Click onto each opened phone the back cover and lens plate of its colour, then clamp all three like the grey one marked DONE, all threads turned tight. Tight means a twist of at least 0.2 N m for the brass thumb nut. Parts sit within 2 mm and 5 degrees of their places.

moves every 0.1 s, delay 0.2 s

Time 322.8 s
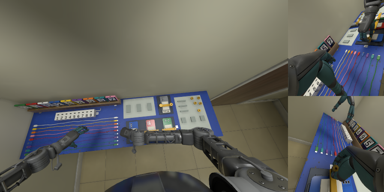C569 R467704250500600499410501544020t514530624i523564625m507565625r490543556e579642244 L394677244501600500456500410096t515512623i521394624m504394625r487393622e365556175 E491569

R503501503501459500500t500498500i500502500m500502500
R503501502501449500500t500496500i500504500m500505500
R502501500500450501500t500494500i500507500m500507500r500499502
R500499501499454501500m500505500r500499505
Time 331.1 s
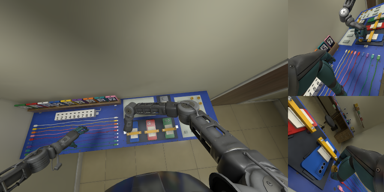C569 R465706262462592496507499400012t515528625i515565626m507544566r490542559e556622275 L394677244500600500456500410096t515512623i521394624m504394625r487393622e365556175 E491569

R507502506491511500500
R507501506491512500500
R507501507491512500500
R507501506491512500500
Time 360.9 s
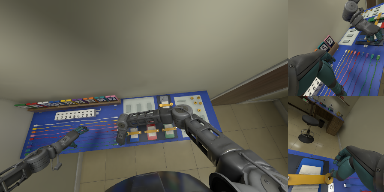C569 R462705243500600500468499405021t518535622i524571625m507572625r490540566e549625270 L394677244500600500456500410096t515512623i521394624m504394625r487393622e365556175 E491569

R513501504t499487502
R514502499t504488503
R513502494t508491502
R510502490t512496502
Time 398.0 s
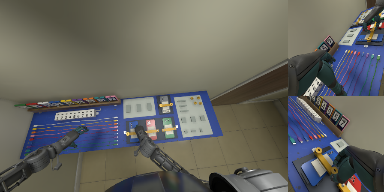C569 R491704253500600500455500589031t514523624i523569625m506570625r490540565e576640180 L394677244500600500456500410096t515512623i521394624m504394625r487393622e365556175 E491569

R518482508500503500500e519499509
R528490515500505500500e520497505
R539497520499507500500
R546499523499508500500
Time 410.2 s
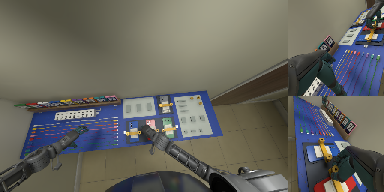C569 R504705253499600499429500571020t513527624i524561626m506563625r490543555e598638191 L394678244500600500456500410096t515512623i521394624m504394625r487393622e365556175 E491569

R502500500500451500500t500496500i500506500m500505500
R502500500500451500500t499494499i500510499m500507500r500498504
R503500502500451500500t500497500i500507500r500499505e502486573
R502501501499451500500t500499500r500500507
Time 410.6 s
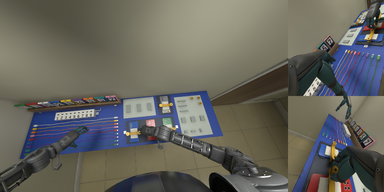C569 R504704253500600501401500516028t515523625i524566626m506567625r490543555e609636218 L394678244500600500456500410096t515512623i521394624m504394625r487393622e365556175 E491569

R500500500499450500500t500501500r500499506
R500500501500450500500r500499505
R499499500500450500500t500501500r500498503
R500500499499450500500r500499502
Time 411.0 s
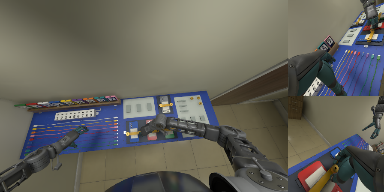C569 R504704254500600501414500449035t515521625i524572626m506571625r490541563e607631244 L394678244500600500456500410096t515512623i521394624m504394625r487393622e365556175 E491569

R500499500499454500500
R500499501499470500500
hold
hold
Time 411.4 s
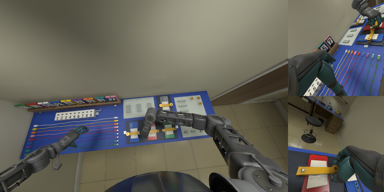C569 R504704254499600501464500407034t515522625i524571626m506571625r490540566e594630258 L394678244500600500456500410096t515512623i521394624m504394625r487393622e365556175 E491569

hold
R497500493
R496501487
R501501486
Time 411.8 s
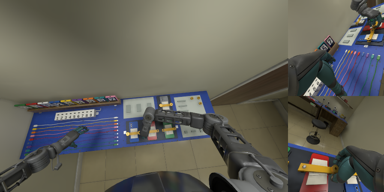C569 R504704254500600500468500405034t515522625i524571626m506571625r490540566e591630260 L394678244500600500456500410096t515512623i521394624m504394625r487393622e365556175 E491569

R506501489
R506501487t501506499
R503501485t503508499
R498501486t502511499
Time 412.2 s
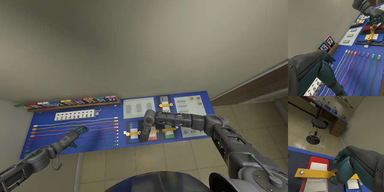C569 R505705249500600501468501405041t513516625i524571626m506571625r490540566e592631259 L394678245501600500456501410096t515512623i521394624m504394625r487393622e365556175 E491569

R493500488t501513499
R488500493t498513498
R485500498t495510498
R485499503
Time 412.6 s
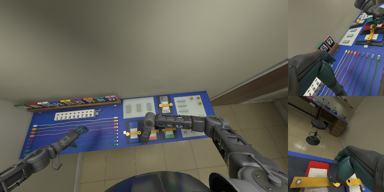C569 R504705245500600500468500405035t521522625i524571626m506571625r490540566e592631257 L394678244501600500456500410096t515512623i521394624m504394625r487393622e365556175 E491569

R487499507t491501500
R492500512t492496501
R497501513t493493502
R503501513t496490502
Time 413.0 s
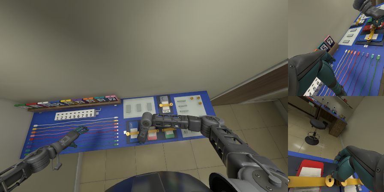C569 R499704246500600500468500405023t516533622i524571626m506571625r490540566e588633258 L394678244500600500456500410096t515512623i521394624m504394625r487393622e365556175 E491569

R508501510t499489502
R512501507t502488502
R514501503t504489502
R515502498t507492501
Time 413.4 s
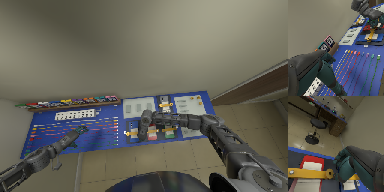C569 R500704250499600500468500405029t508527623i524571626m506571625r490540566e588632259 L394677244500600500456500410096t515512623i521394624m504394625r487393622e365556175 E491569

R514502493t510497501
R509501489t511502500
R504500487t509506500
R498500489t505508499
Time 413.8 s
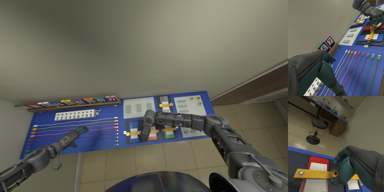C569 R505705249500600500468500405043t512513625i524571626m506571625r490540566e592631258 L394678244501600500456501410096t515512623i521394624m504394625r487393622e365556175 E491569

R494500491t501509499
R489500494t499509499
R487500498t496507499
R486500503t493506499
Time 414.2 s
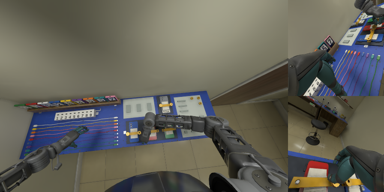C569 R504705245500600500468500405038t522519624i524571626m506571625r490540566e592632257 L394678244501600500456500410096t515512623i521394624m504394625r487393622e365556175 E491569

R487500508
R490500513t489498501
R496501515t489493502
R503501515t490489502
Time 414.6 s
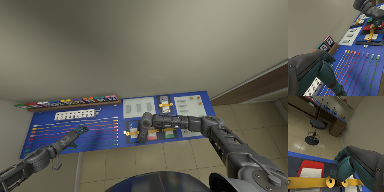C569 R499705245500600499468499405024t521532622i524571626m506571625r490540566e588633258 L394678244500600500456500410096t515512623i521394624m504394625r487393622e365556175 E491569

R508501513t494487502
R512502509t499486502
R514502504t503488502
R514501498t507491502
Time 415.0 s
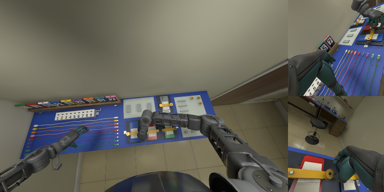C569 R500705250499600500468500405030t507526623i524571626m506571625r490540566e588632259 L394677244500600500456500410096t515512623i521394624m504394625r487393622e365556175 E491569

R513501493t509496501
R509501490t510501501
R505501488t509506500
R498500489t506509500
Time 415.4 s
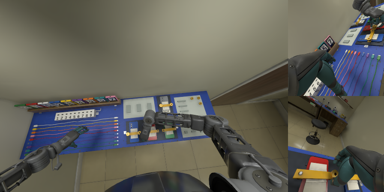C569 R505705249500600500468500405045t511512625i524571626m506571625r490540566e592631258 L394678245501600500456501410096t515512623i521394624m504394625r487393622e365556175 E491569

R494500490t504512499
R489500493t500512499
R487500497t497512498
R485500503t494509498
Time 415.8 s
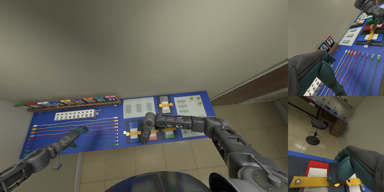C569 R504705245500600500468500405040t522516625i524571626m506571625r490540566e592632257 L394678244501600500456500410096t515512623i521394624m504394625r487393622e365556175 E491569

R486500508t492505499
R490500512t490499500
R496501515t488494501
R503501514t490490502
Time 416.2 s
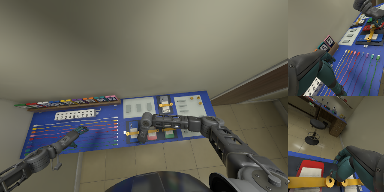C569 R499705245500600500468499405024t522533622i524571626m506571625r490540566e588633258 L394678244500600500456500410096t515512623i521394624m504394625r487393622e365556175 E491569

R508501513t493487503
R512501509t498485503
R514502505t502486503
R515502499t506489502
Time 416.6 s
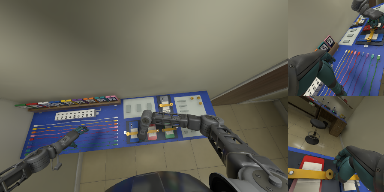C569 R500705249499600500468500405028t507529623i524571626m506571625r490540566e588632259 L394677244500600500456500410096t515512623i521394624m504394625r487393622e365556175 E491569

R513501493t509495501
R509501490t511500501
R504501488t510506500
R499501488t508509500
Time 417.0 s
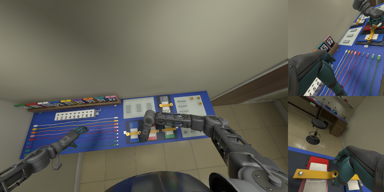C569 R504705249500600500468500405045t509511625i524571626m506571625r490540566e592631258 L394678244501600500456501410096t515512623i521394624m504394625r487393622e365556175 E491569

R494500490t504512499
R490500494t501513499
R487500497t497513498
R486500502t494510499
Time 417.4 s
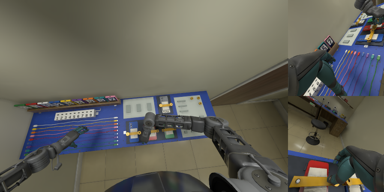C569 R504705245500600500468500405040t522516625i524571626m506571625r490540566e592632257 L394678244501600500456500410096t515512623i521394624m504394625r487393622e365556175 E491569

R486500507t492506499
R490500512t490500500
R496501515t489494501
R503501514t490490502
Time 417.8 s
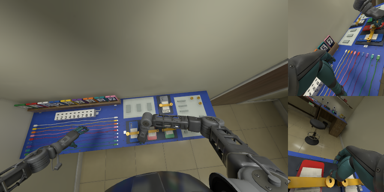C569 R499705245500600500468499405024t522533622i524571626m506571625r490540566e588633257 L394678244500600500456500410096t515512623i521394624m504394625r487393622e365556175 E491569

R507501513t493486502
R512501509t497484502
R514502505t502485502
R515502499t506488502
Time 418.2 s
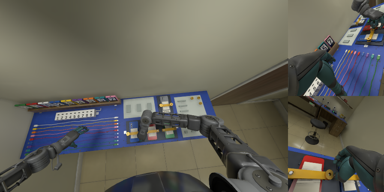C569 R500705249499600500468500405027t508530622i524571626m506571625r490540566e588633259 L394677244500600500456500410096t515512623i521394624m504394625r487393622e365556175 E491569

R514501494t510494502
R510501490t511500501
R505501488t511505501
R498500489t507509500
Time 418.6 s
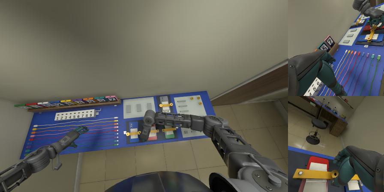C569 R505705249500600500468500405045t510511625i524571626m506571625r490540566e592632258 L394678244501600500456501410096t515512623i521394624m504394625r487393622e365556175 E491569

R493500491t503510500
R489500495t499510499
R487500499t496509499
R486500503t494508499
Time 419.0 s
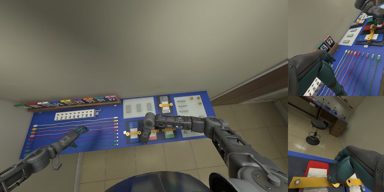C569 R504706245500600500468500405039t522517625i524571626m506571625r490540566e592632256 L394678244501600500456500410096t515512623i521394624m504394625r487393622e365556175 E491569

R486500508t492505499
R490500513t489500500
R496501516t487494501
R502501515t489490502
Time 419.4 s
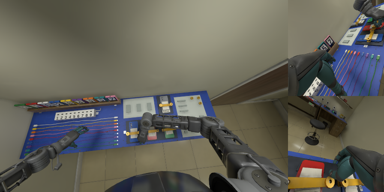C569 R499705245500600499468499405024t522532623i524571626m506571625r490540566e588633257 L394678244500600500456500410096t515512623i521394624m504394625r487393622e365556175 E491569

R506501513t493486502
R507501509t498485502
Rt502486502
Rt505488502
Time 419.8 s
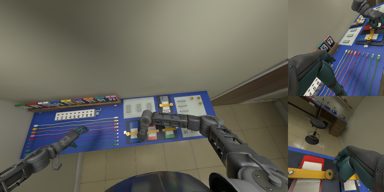C569 R499705249499600500468500405028t508529623i524571626m506571625r490540566e587633258 L394677244500600500456500410096t515512623i521394624m504394625r487393622e365556175 E491569

Rt506494501
R502501500t507498500
R505501500t506502500
R509500501i500499499
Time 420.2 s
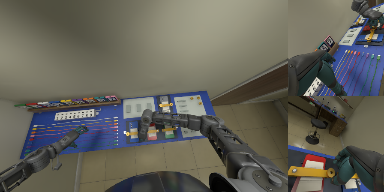C569 R500706250500600500468500405042t511515625i524571626m506571625r490540566e588633258 L394678244500600500456500410096t515512623i521394624m504394625r487393622e365556175 E491569

R510500506t504513499i499495499m500497499r500500499
R508500510500496500500t503524496i499490498m500492498r500500497
R503500509500478500500t503534490i498485496m500486495
R500500504500458500500t503532488i499486496m500487495r500500497
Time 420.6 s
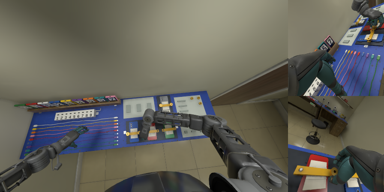C569 R504706252500600500468500405034t515520624i523569625m506570624r490540566e590632258 L394678244501600500456500410096t515512623i521394624m504394625r487393622e365556175 E491569

R498500500500447500500t499494502i501507502m500504502r500500503
R498499499500444500500t497492502i501508502m500506503r500500503
R499499498500443500500t496491502i500509502m500506503
R500500499500444500500i500503501m500503501
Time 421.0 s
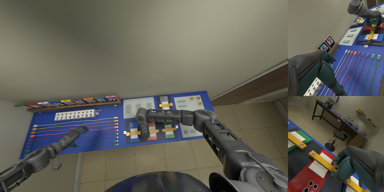C569 R504706254499600500527500404022t517529624i524565625m506566624r490540564e579630265 L394678244500600500456500410096t515512623i521394624m504394625r487393622e365556175 E491569

R501500501501445500500t499500500i500499500m500500499e464487514
R500500501501449500500t500502499m500499499
R500500502501467499500t501502500
R501500506501487499500i501495499
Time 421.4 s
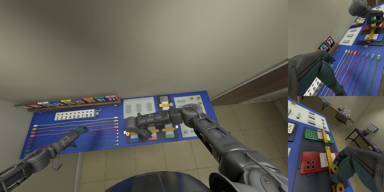C569 R504706252499600499588501453034t514523625i523573626m506570625r490540566e563626272 L394678244500600500456500410096t515512623i521394624m504394625r487393622e365556175 E491569

Ri501494498
Ri503493498
Rt500506500i503492499m500495500
R501499509i503489500
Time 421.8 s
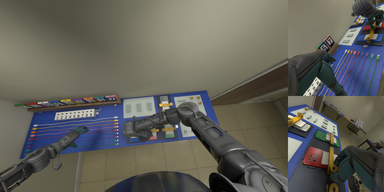C569 R506707256500600499596500473033t515524625i521573626m506570625r490540566e559625278 L396678248500600500456500410096t515512623i521394624m504394625r487393622e367557178 E491569

R502498511502504500500t500501500m500495500
R502499510502522500500t500500499i502492499m500496500
R501500509502542500500t501505499i502494498m500499500
R500500507501552500500t502512498i501492498m500498499r500500499
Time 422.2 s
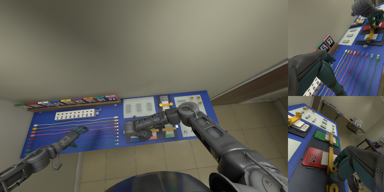C569 R506707256500600498595500468028t514525625i522571627m506565625r490540566e560625278 L396678247500600500456500410096t515512623i521394624m504394625r487393622e367557178 E491569

R499500502501555500500t502518496i500489497m500496498r500500497
R499500499500555500500t502520494i499489497m500493497
R500500498500555500500t502517495i499494498m500492496r500500497
R500500497499556500500i499494498m499491496r500500497
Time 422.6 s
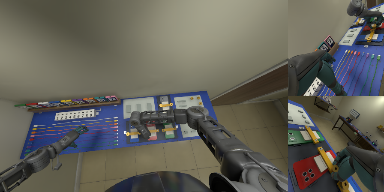C569 R504706253499600500548501412020t514529624i524564625m506564625r490540564e569628269 L394678244500600500456500410096t515512623i521394624m504394625r487393622e365556175 E491569

R499500497499556500500t503517495m499491497
R498500498499556500500r500500497e545502474
R498499498499556500500t505518495i499495499m500492497r500501497
R499499499499556500500
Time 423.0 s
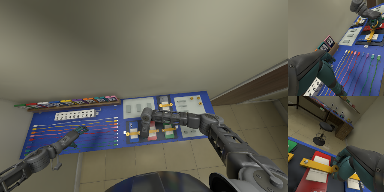C569 R504706253500600501473501404019t512529624i524563624m506563625r490540561e587632260 L394678244501600500456501410096t515512623i521394624m504394625r487393622e365556175 E491569

R500499499499553501500t506513496i499496499m500496498
R500499499499535501500t504505499i500498499m500499499r500499501
Rt502498501i500501500m500502501
Rt502496501i500503500m500504501
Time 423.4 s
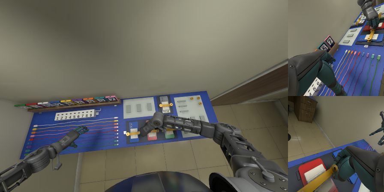C569 R504706254500600501415500447017t509530624i524564625m506561624r490541558e603632248 L394678244501600500456501410096t515512623i521394624m504394625r487393622e365556175 E491569

Rt503495500i500505500m500506501
Ri500503500
Ri500501500
Rt500499500i500499500m500505501
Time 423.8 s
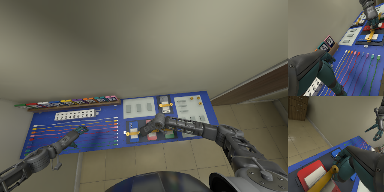C569 R504706253500600500413500452025t511525624i524567625m506564624r490540559e605632245 L394678244501600500456500410096t515512623i521394624m504394625r487393622e365556175 E491569

hold
Rm499506501
hold
Rm499506501
Rm500506501
R498498500m500507501
R498492501
R499485501500501500500m500506502
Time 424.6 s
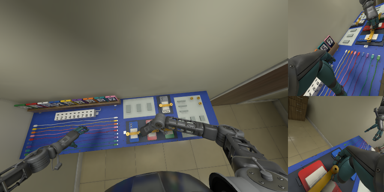C569 R504706253500600500412500452027t511524624i524567625m505565624r490540559e606631245 L394678244501600500456500410096t515512623i521394624m504394625r487393622e365556175 E491569

R504479503t501500500i500501500m500500501r500500503
R510476506500502500500t502496500i500506500m501502500r500500505
R518481513500505500500t503496500i500506501r500500505
R527490519500507500500r500500504
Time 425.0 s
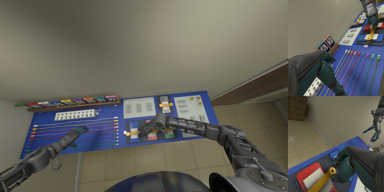C569 R504700254500600500412500453031t511524624i524567625m505572625r490540560e608630246 L394678244501600500456500410096t515512623i521394624m504394625r487393622e365556175 E491569

R536497525500509500500t502499500
R542499529500511500500
R546500531500512500500
R547501531500512500500
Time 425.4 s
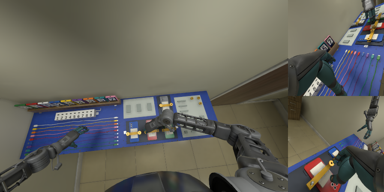C569 R515695261499600500408500461038t514520624i524573626m506574625r490540565e617623245 L394678244501600500456500410096t515512623i521394624m504394625r487393622e365556175 E491569

R546501532500512500500
R546501532500512500500
R546501532500512499500
R546500532500511499500
